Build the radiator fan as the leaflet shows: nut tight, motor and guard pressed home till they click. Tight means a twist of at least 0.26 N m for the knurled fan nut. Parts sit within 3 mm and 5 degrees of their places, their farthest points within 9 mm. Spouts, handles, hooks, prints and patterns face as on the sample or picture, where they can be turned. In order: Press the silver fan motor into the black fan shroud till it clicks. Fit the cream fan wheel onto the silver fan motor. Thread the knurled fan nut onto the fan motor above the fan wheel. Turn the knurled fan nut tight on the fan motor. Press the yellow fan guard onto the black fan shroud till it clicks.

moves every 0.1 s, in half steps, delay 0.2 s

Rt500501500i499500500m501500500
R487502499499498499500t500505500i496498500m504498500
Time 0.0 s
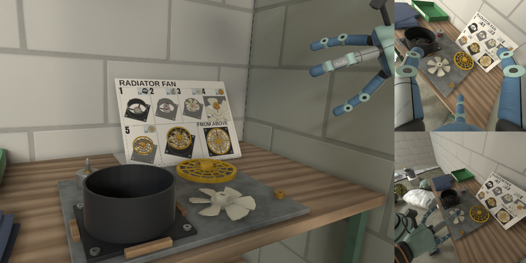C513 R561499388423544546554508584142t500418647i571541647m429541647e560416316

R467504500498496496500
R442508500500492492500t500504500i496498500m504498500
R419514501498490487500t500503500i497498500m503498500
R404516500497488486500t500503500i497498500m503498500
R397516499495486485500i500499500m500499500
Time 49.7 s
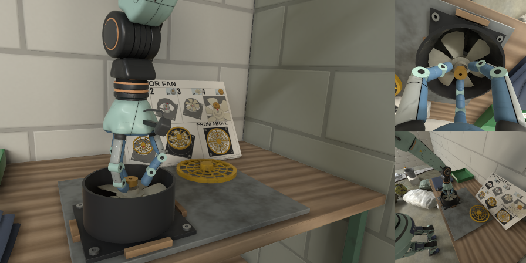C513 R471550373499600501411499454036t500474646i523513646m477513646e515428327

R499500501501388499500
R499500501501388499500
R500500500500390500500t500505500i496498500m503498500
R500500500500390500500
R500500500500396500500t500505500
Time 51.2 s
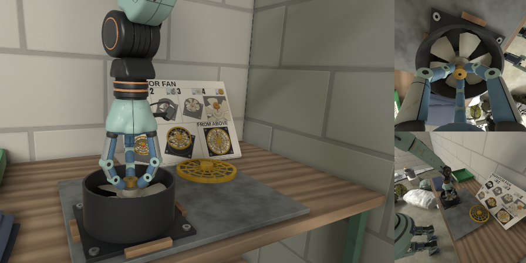C513 R471550373500600501510501401022t500481646i516508647m483511646e514428327

R499498501500614500500
R499498501500612500500i484494492
R499498501500614500500
R499498501500614500500
R499498501500612500500
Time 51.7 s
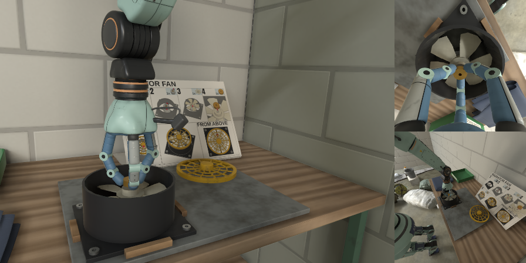C513 R471550373500600500419500441020t500483646i516507646m484511646e514428327

R500498503500610500500
R500498503500614500500
R500498503500612500500
R500500503500612500500
R500498503500614500500
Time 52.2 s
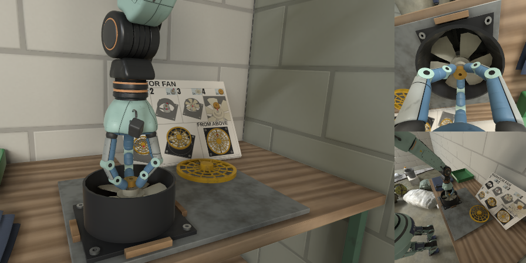C513 R471550373499600500409499541020t500483646i516507646m484511646e514428327

R501498501501612499500
R501500501501610499500
R500498500500612500500i483495491
R500498500501614501500
R501500501500614500500
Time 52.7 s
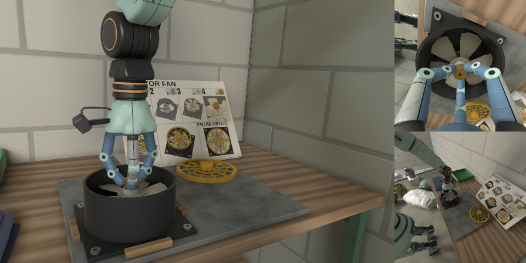C513 R471550373500600501489499599020t500483646i516507646m484511646e514428327

R501498499500612500500
R501498499500612500500
R501498499500610500500
R500498500500612500500
R500498500500614500500
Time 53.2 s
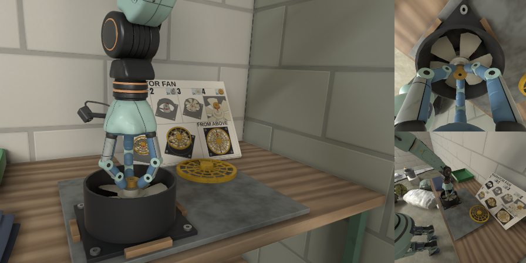C513 R471550373499600501581500559020t500483646i515508646m483510646e514428327

R500498500500612500500t500508496i488496494m511492494
R500498500500612500500t500503499i496499498m504497498
R500498500500604500500t500499500i501500500m499500500
R499500499500566500500t500497500i503501500m498501500
R499500499501524499500t500495500i504502500m496502500
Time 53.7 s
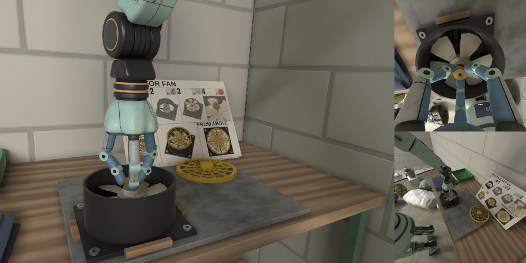C513 R471550373499600500592501460021t500483646i516508646m483511646e515428327

Rt500493500i505505500m494502500
R500500500500500500500i505505500
Ri503503500m498500500
hold
R500500500500492500500
